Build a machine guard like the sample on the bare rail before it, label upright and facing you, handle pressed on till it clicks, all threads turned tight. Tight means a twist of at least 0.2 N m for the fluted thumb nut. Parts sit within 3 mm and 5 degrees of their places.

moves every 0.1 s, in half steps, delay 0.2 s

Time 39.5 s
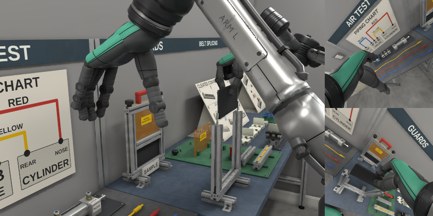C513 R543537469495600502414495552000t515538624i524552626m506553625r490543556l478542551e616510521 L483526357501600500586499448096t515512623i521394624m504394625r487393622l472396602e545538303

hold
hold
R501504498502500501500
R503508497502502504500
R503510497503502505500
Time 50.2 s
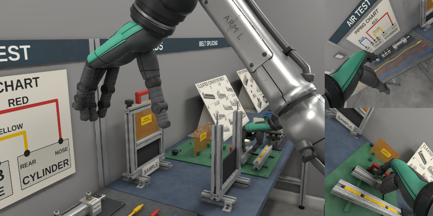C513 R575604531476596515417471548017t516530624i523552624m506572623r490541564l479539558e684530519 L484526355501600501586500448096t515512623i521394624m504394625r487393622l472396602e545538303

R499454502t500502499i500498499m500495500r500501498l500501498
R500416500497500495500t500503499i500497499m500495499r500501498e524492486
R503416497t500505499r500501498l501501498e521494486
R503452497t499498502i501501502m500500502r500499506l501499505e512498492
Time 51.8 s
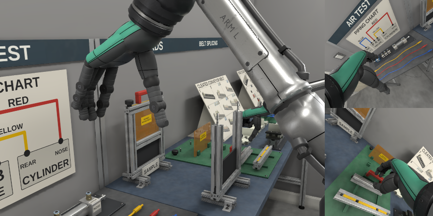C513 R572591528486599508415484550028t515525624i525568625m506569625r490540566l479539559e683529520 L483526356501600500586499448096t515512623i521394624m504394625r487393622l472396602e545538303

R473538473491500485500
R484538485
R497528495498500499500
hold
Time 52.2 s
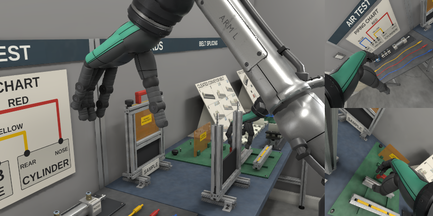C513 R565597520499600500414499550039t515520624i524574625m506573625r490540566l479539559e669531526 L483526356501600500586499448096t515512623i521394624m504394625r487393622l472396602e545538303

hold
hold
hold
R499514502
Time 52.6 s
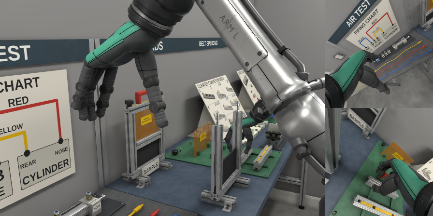C513 R565600520500600500414500551039t515520624i524574625m506574625r490540566l479539559e667532526 L483526356501600500586499448096t515512623i521394624m504394625r487393622l472396602e545538303

R499526502
R502536501
R499536502
R500538503
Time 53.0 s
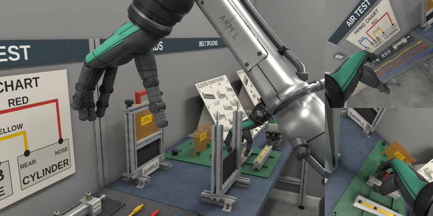C513 R565604520500600500414500550039t515520624i524574625m506574625r490540566l479539559e667533527 L483526356501600500586499448096t515512623i521394624m504394625r487393622l472396602e545538303

R500532500
R507524498498502499500
R512524494
R512518494493500492500
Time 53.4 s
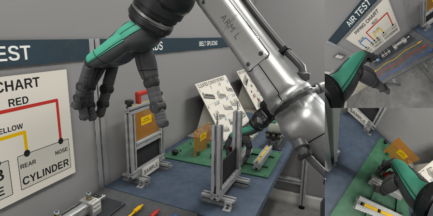C513 R565608520499600501414498550039t515520624i524574625m506574625r490540566l479539559e665534527 L483526356501600500586500448096t515512623i521394624m504394625r487393622l472396602e545538303

R513514493490500490500
R512508494488500486500
R512504494487500484500
R512502494488500486500
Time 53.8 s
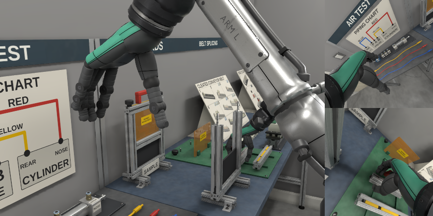C513 R566608519502600500414501551039t515520624i524574625m506574625r490541567l479539559e666534527 L483526356501600500586499448096t515512623i521394624m504394625r487393622l472396602e545538303

R508496496490500490500
R507492495492500491500
R507492495493500492500m501499500
R505496497497500495500i500499500
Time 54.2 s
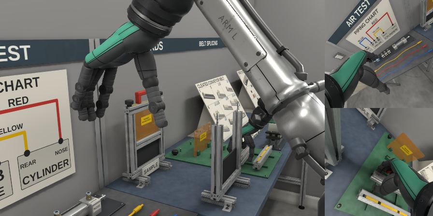C513 R568608518510599494414512550040t515520624i524575625m506575625r490540567l479539559e665534527 L483526357501600500586499448096t515512623i521394624m504394625r487393622l472396602e545538303

R501498498m501499500
Rm500499500
hold
Rm499500500
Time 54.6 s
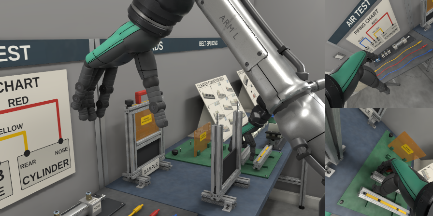C513 R569607518514599492415516550039t515520624i524574625m507574625r490540567l479539559e664533527 L483526356501600500586499448096t515512623i521394624m504394625r487393622l472396602e545538303

Rt500501500i500499500m499499500
R504500498t501510498i499495499m500495498r500500498l500500499
R507500498t502522495i499489498m500489497r500500497l500500497
R508500496t503532489i498484496m500484494r500500497
R505498497t502522492i499489497m499489496r500500497l501500497
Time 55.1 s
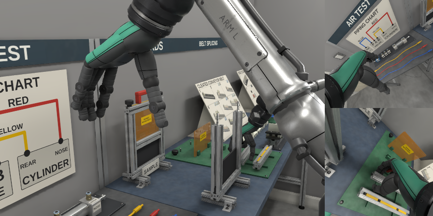C513 R569607517513599492415516550035t515523624i524572625m506573625r490540566l479539559e664533527 L483526356501600500586499448096t515512623i521394624m504394625r487393622l472396602e545538303

R504498498t499490502i501503501m500501501r500500502l500500502
Rt499488503i501504502m500502502r500500502l500500502
Rt499488502
Rt500496501i500501500r500500501l500500502
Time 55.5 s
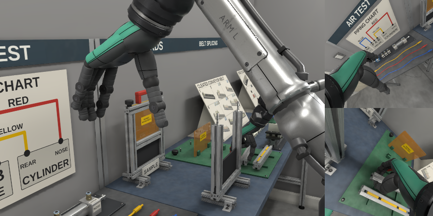C513 R570607517514599492415516550022t516531623i523567624m506569624r490540563l479539556e665533527 L483526356501600500586499448096t515512623i521394624m504394625r487393622l472396602e545538303

R500498500i500501499m500501500
R499482502t500500499i500502500m500502500
R501468506502500501500i500502500
R506468518507498511500t500499500
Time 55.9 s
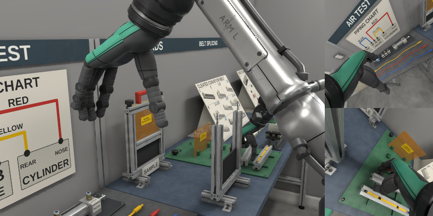C513 R570607517514599492415516550034t515521625i524570625m506571626r490540566l479539560e666533527 L483526356501600500586499448096t515512623i521394624m504394625r487393622l472396602e545538303

R513478528511494522500
R520490539513492528500
R523498542516490531500
R523502542515492530500
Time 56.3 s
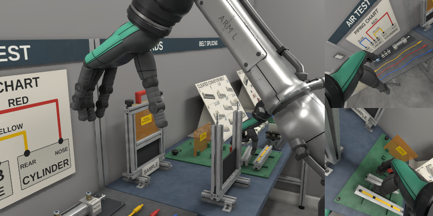C513 R571602520507600496413508549037t515520624i524572625m506572626r490540566l479539560e671531525 L483526356501600500586499448096t515512623i521394624m504394625r487393622l472396602e545538303

R521502535514492527500
R514500527511494522500
R511500519507496513500
R506500512504498508500
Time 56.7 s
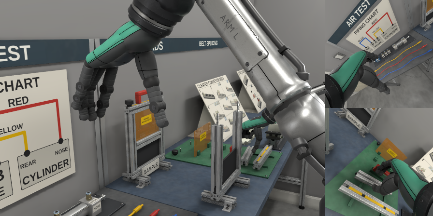C513 R575602529487599506411485543037t515520625i524572625m506573626r490540566l479539560e683529520 L483526356501600500586499448096t515512623i521394624m504394625r487393622l472396602e545538303

hold
R500500500
hold
hold
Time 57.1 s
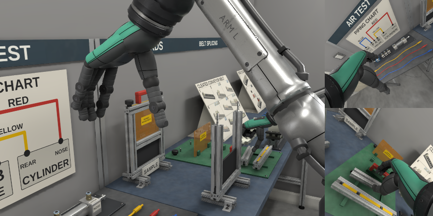C513 R576602531480597509411478541037t515520625i524572625m506573626r490540566l479539560e686528518 L483526356501600500586499448096t515512623i521394624m504394625r487393622l472396602e545538303

R498514499t500502500i500499500m500499500
R498528499
R500538500
R503544500498502496500
R502544501
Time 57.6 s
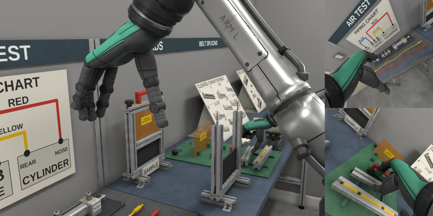C513 R575603531479597510412477541035t515521625i524572625m506571625r490540566l479539560e685528518 L483526356501600500586499448096t515512623i521394624m504394625r487393622l472396602e545538303

hold
Rm500497501
Rm500496501
hold
